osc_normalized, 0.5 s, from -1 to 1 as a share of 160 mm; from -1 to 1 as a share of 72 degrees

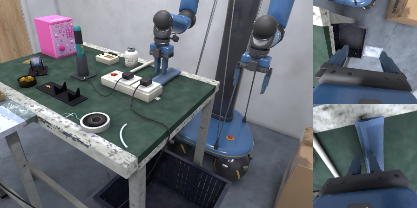R 479 -142 782, -1 1 -100, 0 100 1, 26. L 435 235 809, 0 0 -100, 0 100 0, 94. Camera 1307 390 1210, -71 -47 -52, -57 82 4

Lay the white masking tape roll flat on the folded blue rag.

[0.063, -0.111, 0.295, -0.006, -0.042, 0.077, 0.45, 0.000, 0.000, 0.000, 0.000, 0.000, 0.000, -1.00]
